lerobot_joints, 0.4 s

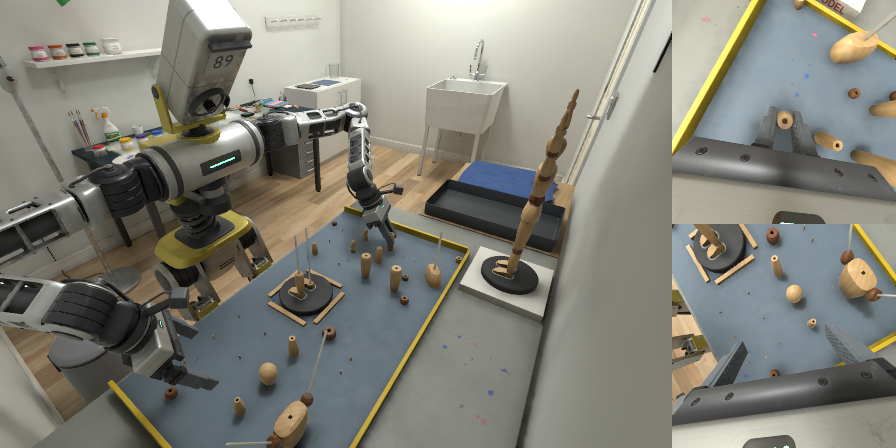R joints 83 88 -84 114 -69 68 -48, 383 -311 142, 17 47 -87, 94 -34 0, 110. L joints 96 67 -116 123 -132 65 85, 447 298 57, 49 13 -86, 26 -97 0, 21. Torso joints 395. Base. Camera 785 -452 643, -49 67 -55, 81 58 -2
{"right_j1.pos": 82.8, "right_j2.pos": 87.9, "right_j3.pos": -83.7, "right_j4.pos": 114.4, "right_j5.pos": -68.9, "right_j6.pos": 68.2, "right_j7.pos": -48.0, "right_grip.pos": 100, "left_j1.pos": 95.7, "left_j2.pos": 67.0, "left_j3.pos": -116.2, "left_j4.pos": 123.4, "left_j5.pos": -131.9, "left_j6.pos": 65.2, "left_j7.pos": 84.5, "left_grip.pos": 19, "t1.pos": 395.0, "forward.pos": 0.0, "left.pos": 0.0, "turn_left.pos": 0.0}

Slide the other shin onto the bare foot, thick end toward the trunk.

{"right_j1.pos": 82.8, "right_j2.pos": 87.9, "right_j3.pos": -83.7, "right_j4.pos": 114.4, "right_j5.pos": -68.9, "right_j6.pos": 68.1, "right_j7.pos": -48.0, "right_grip.pos": 100, "left_j1.pos": 98.9, "left_j2.pos": 68.2, "left_j3.pos": -113.9, "left_j4.pos": 125.5, "left_j5.pos": -127.1, "left_j6.pos": 67.8, "left_j7.pos": 80.5, "left_grip.pos": 0, "t1.pos": 395.0, "forward.pos": -0.1, "left.pos": 0.0, "turn_left.pos": 0.0}
